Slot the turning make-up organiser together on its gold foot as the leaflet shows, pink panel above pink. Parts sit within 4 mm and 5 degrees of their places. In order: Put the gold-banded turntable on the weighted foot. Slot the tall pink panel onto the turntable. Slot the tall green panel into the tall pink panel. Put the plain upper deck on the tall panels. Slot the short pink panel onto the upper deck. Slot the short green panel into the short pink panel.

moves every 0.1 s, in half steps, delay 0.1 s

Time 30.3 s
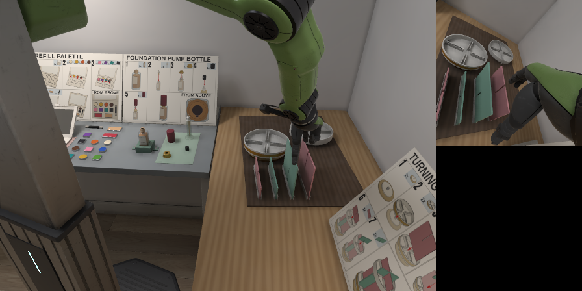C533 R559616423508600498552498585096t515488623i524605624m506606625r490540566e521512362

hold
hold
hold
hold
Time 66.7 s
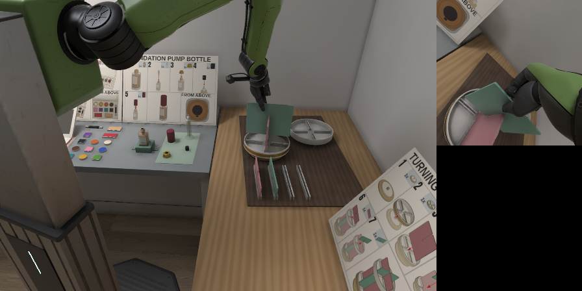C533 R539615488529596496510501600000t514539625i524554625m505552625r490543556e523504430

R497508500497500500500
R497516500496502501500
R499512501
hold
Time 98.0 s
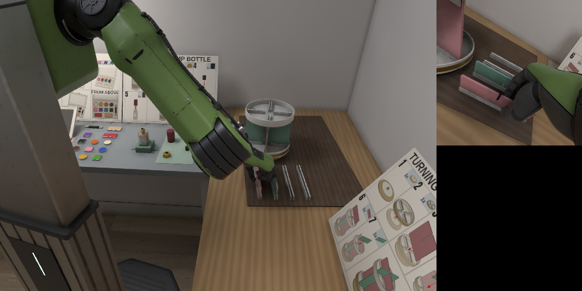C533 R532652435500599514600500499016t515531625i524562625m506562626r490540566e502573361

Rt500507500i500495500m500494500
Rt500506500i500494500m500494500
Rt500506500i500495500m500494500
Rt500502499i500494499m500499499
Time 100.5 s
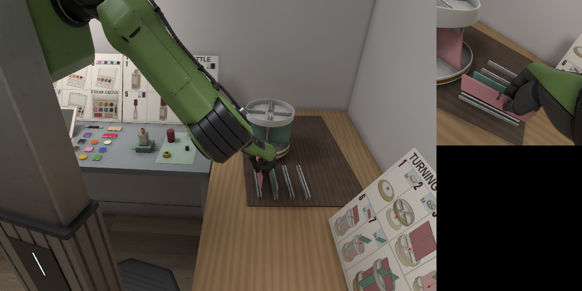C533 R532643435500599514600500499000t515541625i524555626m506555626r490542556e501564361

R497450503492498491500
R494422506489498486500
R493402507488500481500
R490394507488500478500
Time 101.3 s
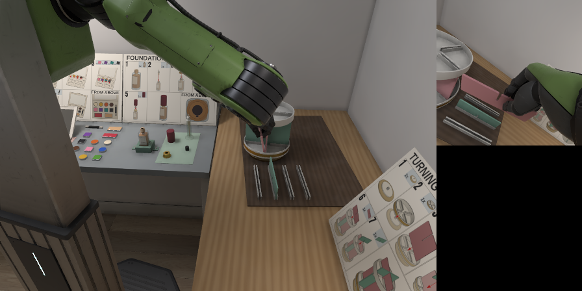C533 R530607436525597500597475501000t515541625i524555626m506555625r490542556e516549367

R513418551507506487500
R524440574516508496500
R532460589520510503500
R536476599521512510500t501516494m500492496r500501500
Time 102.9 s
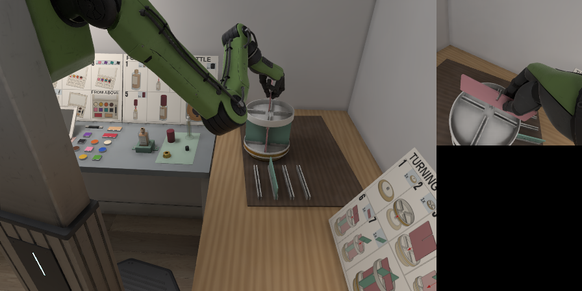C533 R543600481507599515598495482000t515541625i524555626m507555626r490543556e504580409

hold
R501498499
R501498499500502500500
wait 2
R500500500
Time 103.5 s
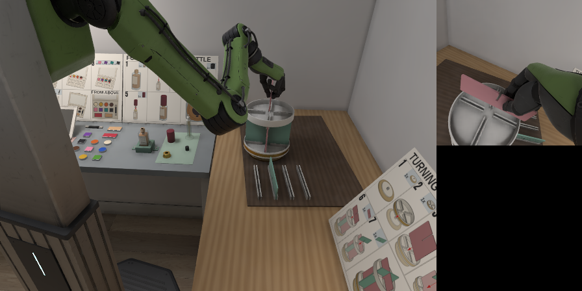C533 R544600481508599515598495481000t515541625i524555626m507555626r490543556e504580409

R500508500e500510503
R500526500e500526503
R500540500e499540501
R500548500e499544501
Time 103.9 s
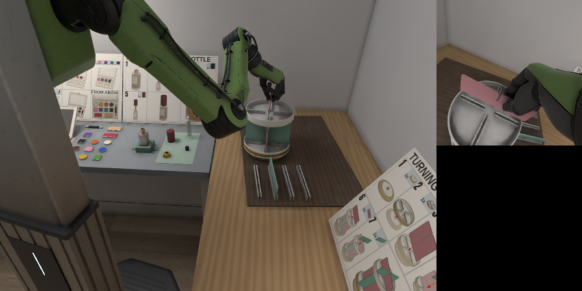C533 R544604481508599515598495481000t515541625i524555626m507555626r490543556e504582409

R499546501e499544501
R499536501e501542504
R499518501e501526504
hold
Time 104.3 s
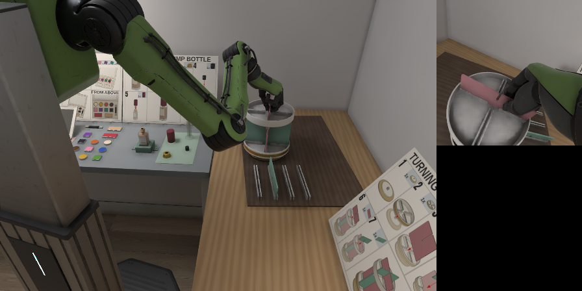C533 R544613481508599515598496481000t515541625i524555626m507555625r490543556e504592409

hold
hold
hold
Rt501511496i499494498m499494498
Rt500503499i500498499m500498499
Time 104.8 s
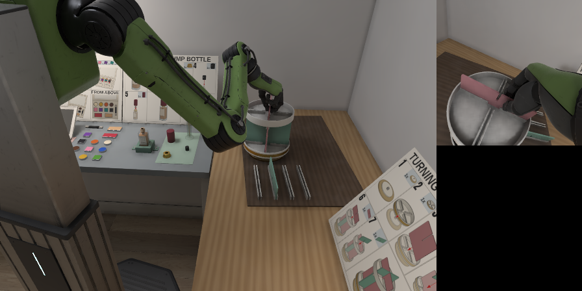C533 R544613481508599515598495481000t515541625i524555626m507555625r490543556e504593410

Rt500499500i500501500m500501500
Rt500498500i500503500m500502500
Rt500497500i500504500m500504500
Rt500495500i500504500m500504500
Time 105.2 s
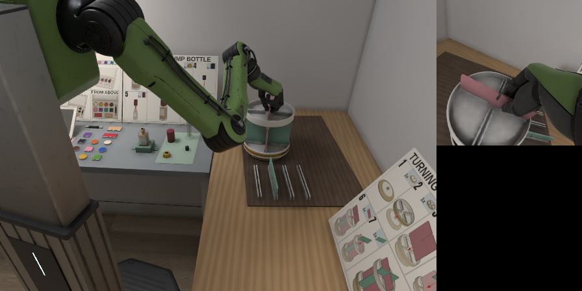C533 R544613481508599515598495481004t515538625i524557626m507557626r490543556e504593410

Rt500493500i500505500m500506500r500498505
Rm499504500r500497506
Ri500502500r500498507
Rr500499505
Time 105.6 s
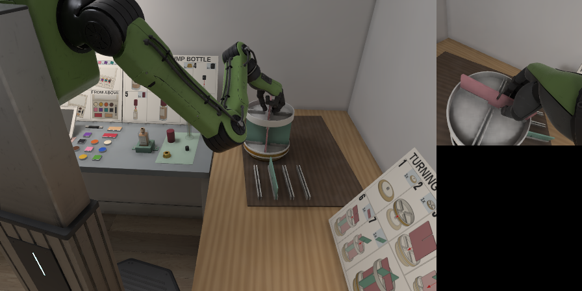C533 R544613481508599515598495481015t515532625i524562625m507562626r490541560e504593410

Rr500500504
hold
hold
R500498500
R500490500e500490500
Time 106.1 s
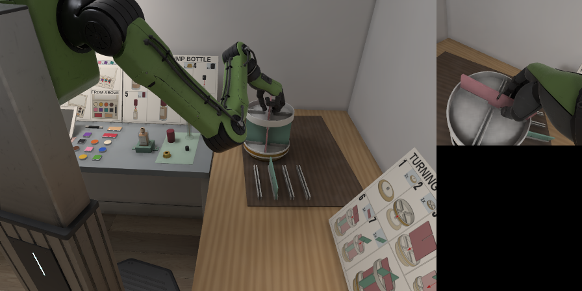C533 R544613481508599515598495481016t515531625i524562626m506563626r490540566e504593410

R500476500e500476500
R499460499e501462501
R499450499e503456503
R499446499e503454506
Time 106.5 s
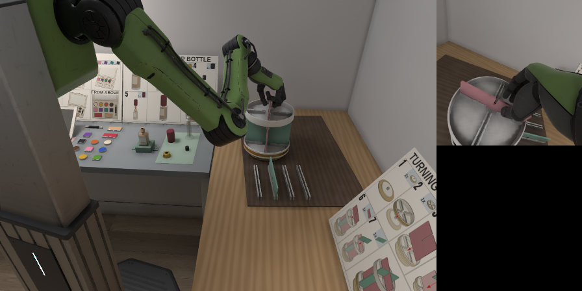C533 R544606481508598515598495481016t515531625i524562626m506563626r490540566e504588410

R500452500499500501500e501456504
R501458499e501456501
R501456499e500456500
R500454500e501456499
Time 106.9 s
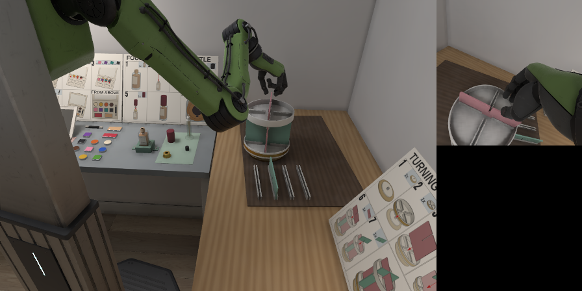C533 R544596481507599515598495481016t515531625i524562626m506563626r490540566e504578410

R500454500e500456500
R500460500e499458499
R500474500e497464494
hold
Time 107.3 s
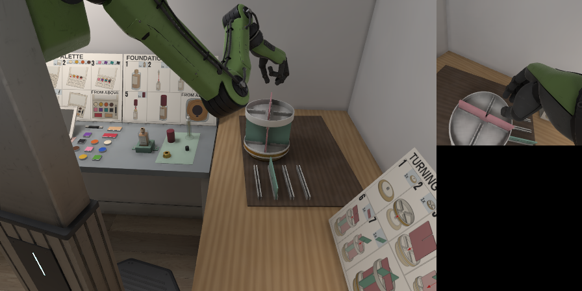C533 R544587481507599515598495481016t515531625i524562626m506563626r490540566e504569410

R499498499
hold
hold
hold
R499508484494502500500
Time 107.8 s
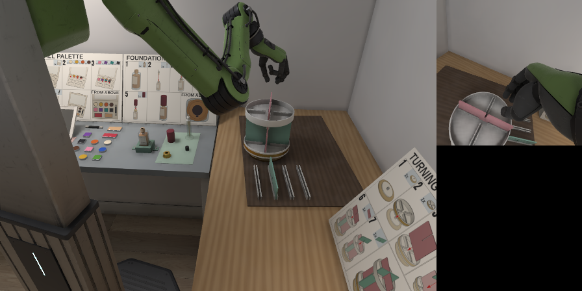C533 R544586481507599515598496481016t515531625i524562626m506563626r490540566e504566410

R500520465489502500500
R500538442483502500500
R500550428477500499500
R499560424477496499500
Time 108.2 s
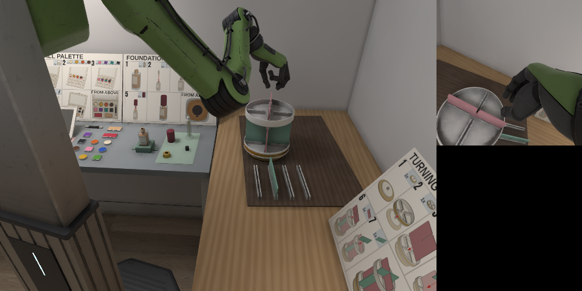C533 R544591474508599507598494480017t515531625i524562626m506563626r490540566e504566405

R499562424477494499500
R499566426479494501500
R500568428482492501500
R499574432486490502500
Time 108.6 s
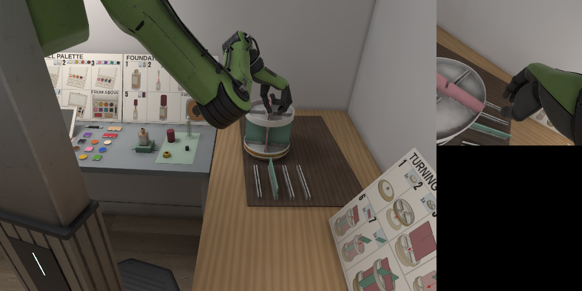C533 R544604457508599491598491485017t515531625i524562626m506563626r490540566e503565391

R500576436490490504500
R500580442491490505500
R503584448496490507500
R501590458503492509500
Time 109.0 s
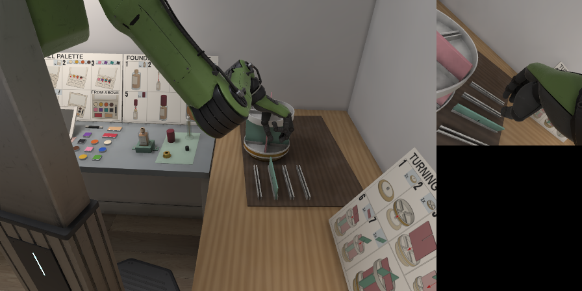C533 R544621442506598482600493493017t515531625i524562626m506563626r490540566e501563380

R501590466505494509500
R499570479505496509500
R499544490504498504500
R499520499
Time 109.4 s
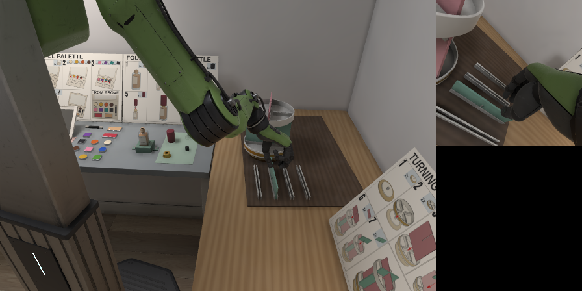C533 R544639435501599485600499498017t515531625i524562626m506563626r490540566e496565376

hold
R500500500500500500500
hold
hold
R501498499501498499500
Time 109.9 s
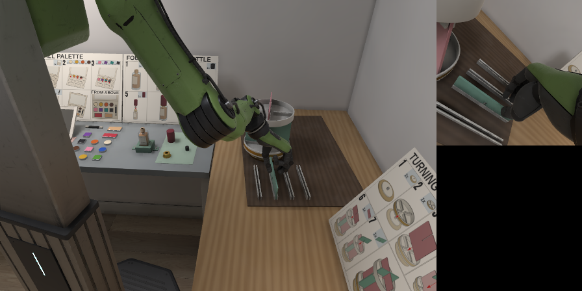C533 R544642434499599486600500499017t515531625i524562626m506563626r490540566e495566376

hold
hold
R501500501
hold
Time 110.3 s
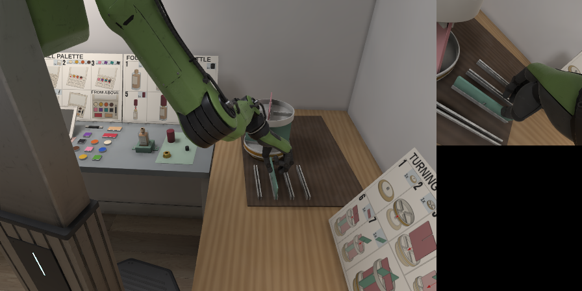C533 R545642434500599486600500499017t515531625i524562626m506563626r490540566e496565375

hold
hold
R500510500e500510500
R500526500e500526500
R500540500e500540500
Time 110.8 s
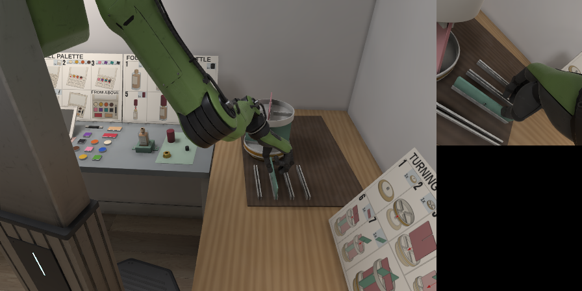C533 R545642434500599486600500499017t515531625i524562626m506563626r490540566e496566376

R499544501e500544500
R499538501e500538500
R497522500e500524500
R499506499
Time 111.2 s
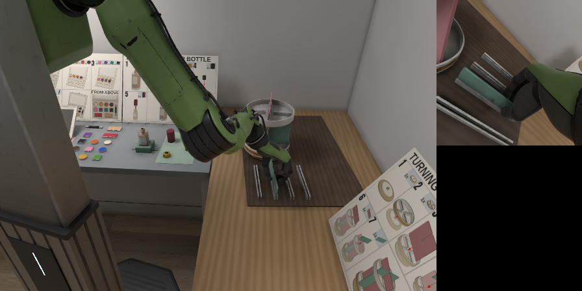C533 R545651434500599486600500499017t515531625i524562626m506563626r490540566e496575376

hold
hold
hold
hold
Rt500506500i500495500m500494500
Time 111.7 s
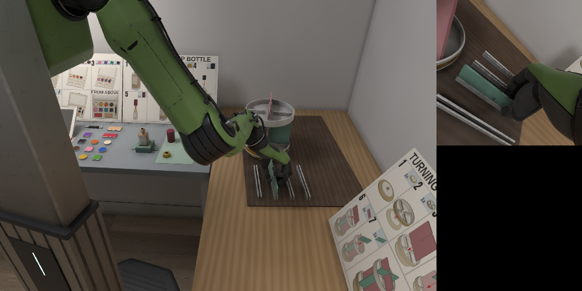C533 R545652434500599486600500499017t515531625i524562626m506563626r490540566e496576375

hold
Rt500506500i500494500m500494500
Rt500506500i500494500m500494500
Rt500506500i500494500m500494500
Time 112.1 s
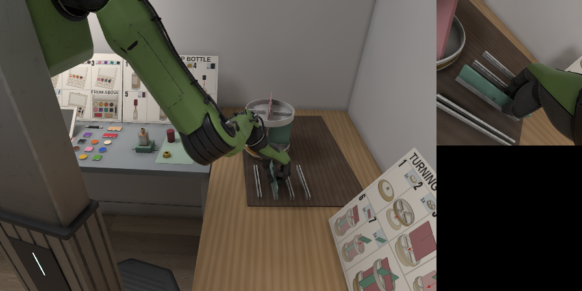C533 R545652434500599486600500499004t515537625i524557626m506556626r490540566e496576375

Rt500502499i499498499m500498499
Rt501508496i499497498m500497497r500500499
Rt502514494i498495497m499495496r500500497
Rt502517493i498493497m499493496
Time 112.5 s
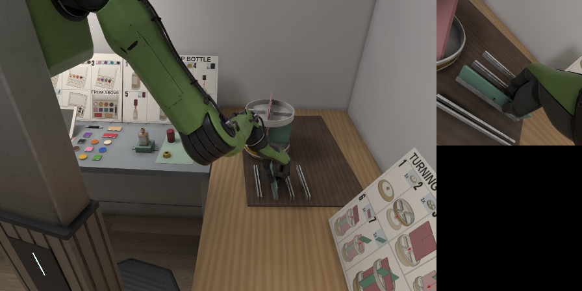C533 R545652434500599486600500499000t515539624i524554625m507554625r490540565e496576375

Rt502515494r500500497
Rr500500497
Rt502514495
Rr500500497
hold
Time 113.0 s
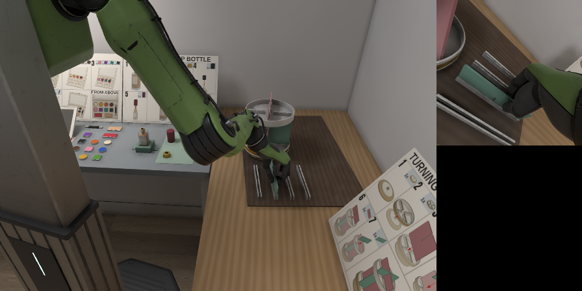C533 R545652434500599486600500499000t515540624i523554625m506554625r490540560e496576375

Rr500501497
R500496500
R500482500e499484501
R499466501r500501499e499466501
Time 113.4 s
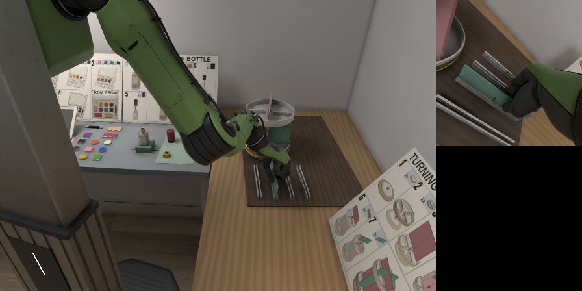C533 R545652434500599486600500499000t515540624i523554625m506554625r490541557e496576375

R500452500e500456500
R500446500e503452497
R500446500t501514495r500501499e503452497
R500450500e501454499
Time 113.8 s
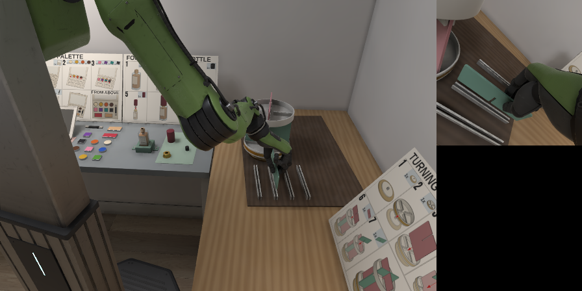C533 R545641434501599486600499499000t515540624i523554625m506554625r490542556e496567375

R500458500e500456500
R500468500e496462504
hold
R500496500
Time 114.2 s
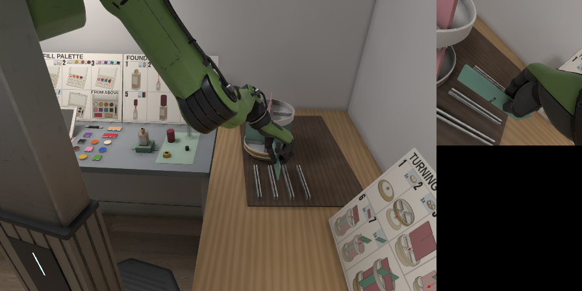C533 R545633434500599486600500499000t515540624i523554625m506554625r490543556e496557375

hold
hold
hold
R499476501496502498500
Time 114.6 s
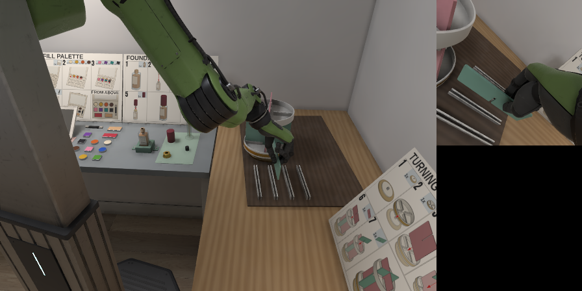C533 R545633434500599486600500499000t515540624i523554625m506554625r490543556e496557375

R498450504490502495500
R500424506486504491500
R498406504482506490500
R494396506483504488500
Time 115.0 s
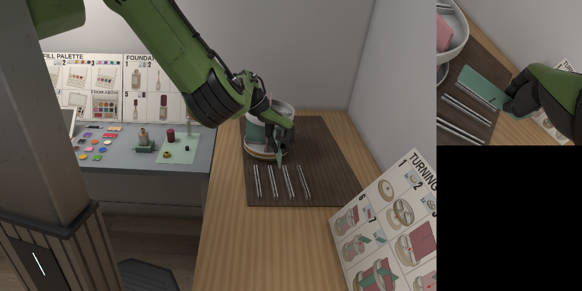C533 R545621434505598479600495497000t515540624i523554625m506554625r490543556e499555375

R494396508485500487500
R495404515490488487500
R499416525500476486500
R501434530506470486500
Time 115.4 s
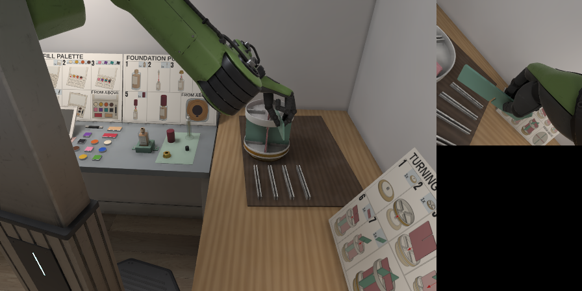C533 R544599437516595472599485503000t515540624i523554625m506554625r490543556e506548376

R503452533507468490500
R503464535509466492500
R505470537507464493500
R505474537506462494500
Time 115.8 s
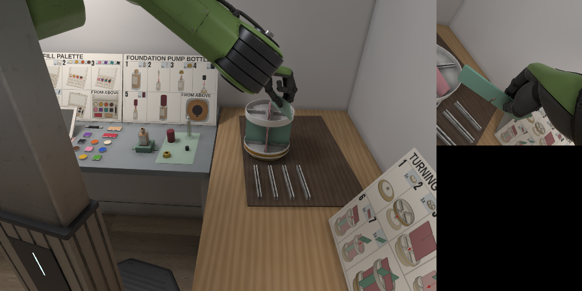C533 R546589445529594483593476526000t515540624i523554625m506554625r490543556e514537373

R503476538504464496500
R503480538503464497500
R503482541503462497500
R503484544500462497500
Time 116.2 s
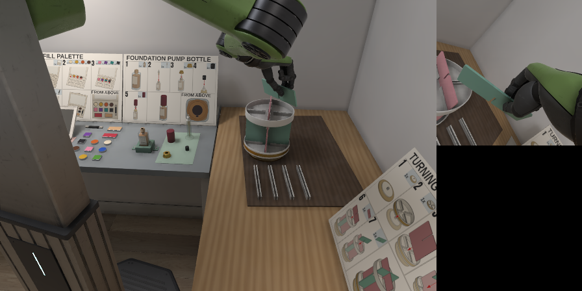C533 R547584452535593493584472547000t515540624i523554625m506554625r490543556e521522374

R504486545499462499500
R506486547497464500500
R506488550496462501500
R506490552493462504500
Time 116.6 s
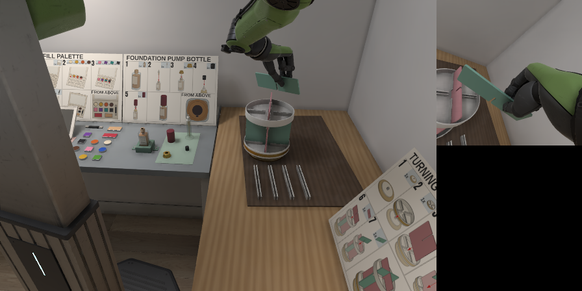C533 R548581464537593503564472571000t515540624i523554625m506554625r490543556e529505381

R506492552493464507500
R507494554493466507500
R509496553491466508500
R507496551488466511500
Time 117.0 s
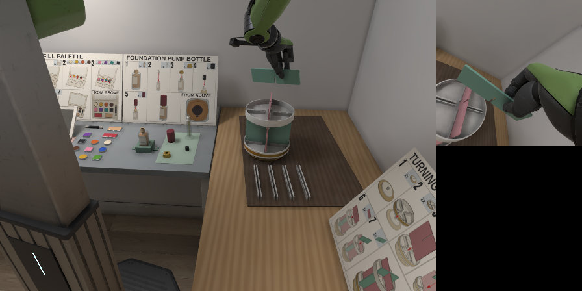C533 R550579475531595507544479587000t515540624i523554625m506554625r490543556e532488396

R506496547488468514500
R503496541487470518500
R503496533488474519500
R505494517492482518500
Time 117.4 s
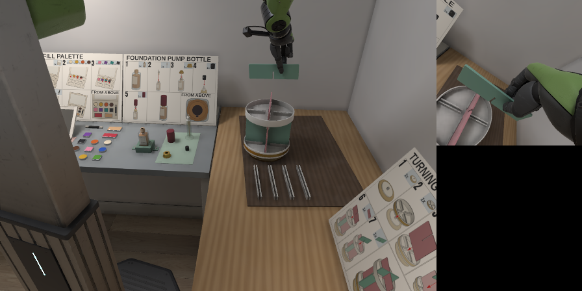C533 R550579484519598504524492597000t515540624i523554625m506554625r490543556e532477411

R507496504495490513500
R504496499498496507500
hold
hold
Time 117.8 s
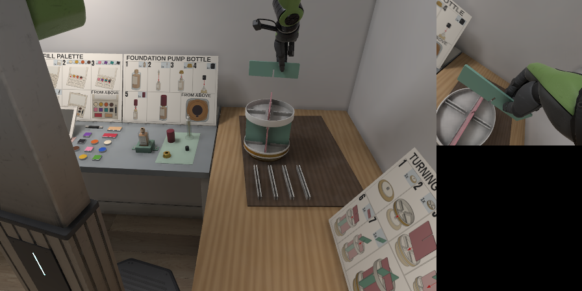C533 R551578486511599502518496598000t515540624i523554625m506554625r490543556e531475415

hold
hold
R499500499
R500500497
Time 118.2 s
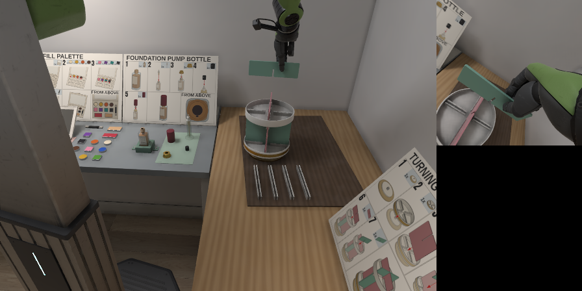C533 R551578486511599502518496598000t515540624i523554625m506554625r490543556e531476415

R500500497
hold
hold
hold
R500510500e500508500
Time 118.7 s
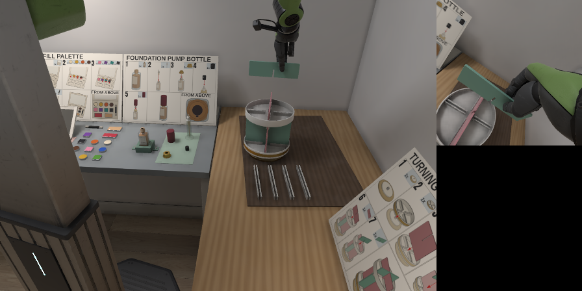C533 R551578485511599502518496598000t515540624i523554625m506554625r490543556e531476415

R500526500e500524500
R500542500e500538503
R499550501e498544507
R500556503e498544510
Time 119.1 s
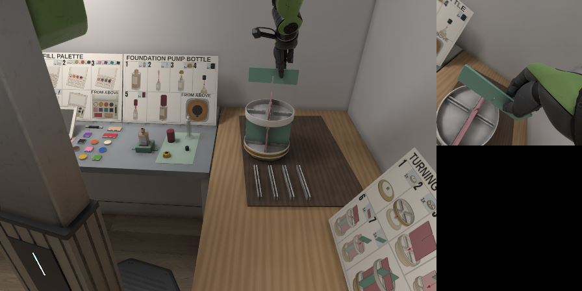C533 R551585485511599502518496598000t515540624i523554625m506554625r490543556e531481415

R500552503e498542507
R500544503e500544497
R500528503e502538490
hold
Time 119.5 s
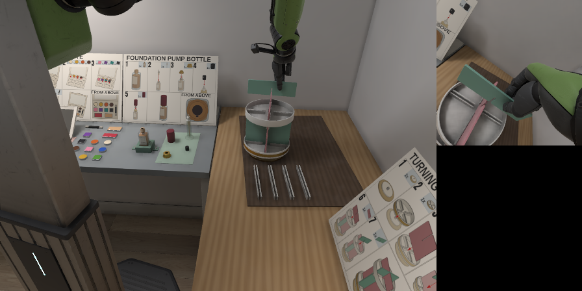C533 R551595485511599501518497598000t515540624i523554625m506554625r490543556e531491416

hold
R499498499
Rt500514495i499493498
hold
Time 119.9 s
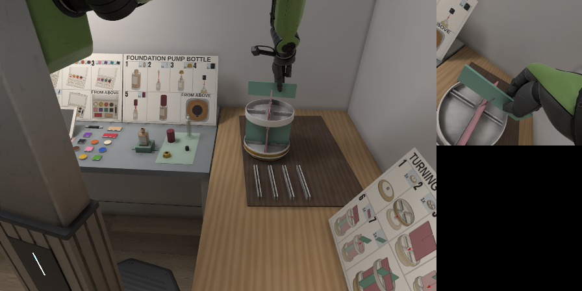C533 R551596485511599502518496598000t515540624i523554625m506554625r490543556e531493415

R500504500
R500514500e500514500
R500528500e500528500
R499542501e500538503
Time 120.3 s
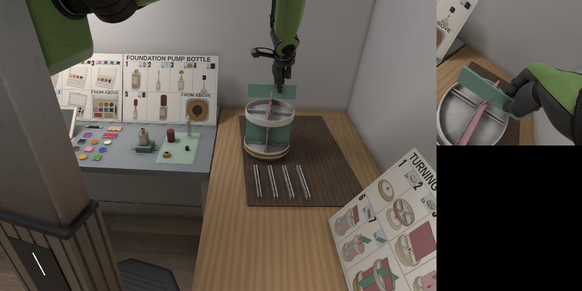C533 R551597485511599502518496598000t514540624i524554626m506554625r490543556e531494415

R499552501e500544508
R500556500e498544510
R501552501e500544506
R500542503e500544497
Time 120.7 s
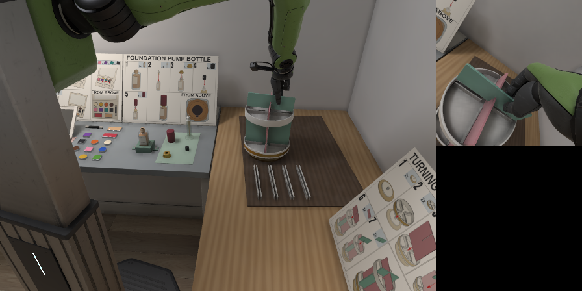C533 R551608485511599501518497598000t513540624i524554625m506554625r490543556e531504416

R499532501e502538490
Rt505514495i499495497
hold
hold
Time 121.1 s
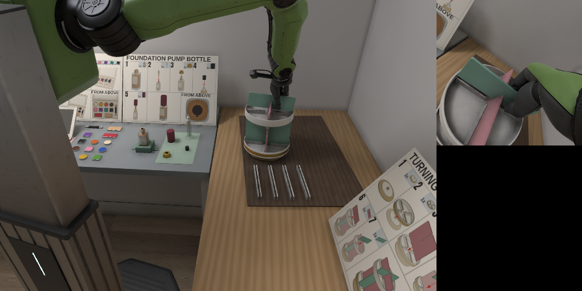C533 R551612486511599502518496598000t512540624i523553625m506554625r490543556e531510415

hold
R500504497
R500496497e500492497
R499480499t506514495e500476497
R499462499e502464496
